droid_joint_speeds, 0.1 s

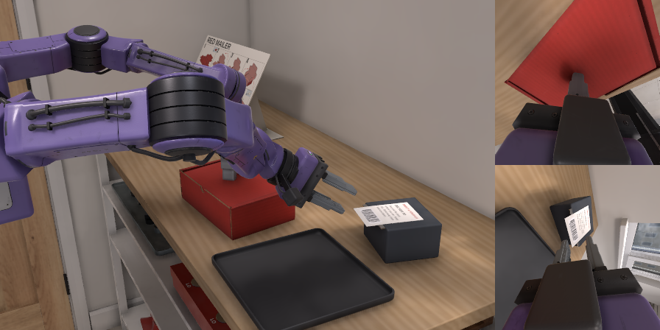R joints 107 45 50 102 -131 -71 38, 656 -292 122, 79 -31 -53, 50 -19 85, 32. L joints 94 8 74 64 -53 -92 32, 573 4 86, 1 0 -100, -77 -64 0, 0. Torso joints 796. Base. Camera 26 -1025 596, 46 80 -39, 86 -51 -3

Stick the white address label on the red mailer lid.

[-0.37, -0.20, -0.07, -0.27, -0.65, -0.16, 0.59, 0.69, 0.00, 0.00, 0.00, 0.01, 0.00, 0.00, 0.01, 1.00, 0.000, 0.000, 0.000, 0.00]
